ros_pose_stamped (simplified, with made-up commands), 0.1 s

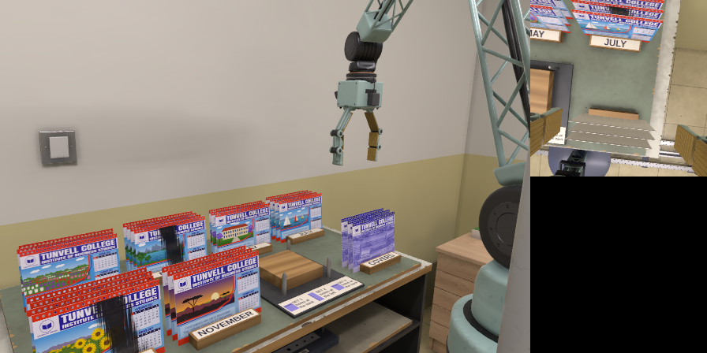R 597 -238 318, 0 0 -100, -2 -100 0, 153. Camera -147 731 498, 76 -62 -20, -63 -78 2
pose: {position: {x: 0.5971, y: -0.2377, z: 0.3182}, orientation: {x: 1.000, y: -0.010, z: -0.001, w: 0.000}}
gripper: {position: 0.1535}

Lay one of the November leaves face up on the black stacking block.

pose: {position: {x: 0.5942, y: -0.1882, z: 0.3092}, orientation: {x: 0.999, y: -0.053, z: -0.001, w: 0.005}}
gripper: {position: 0.1135}
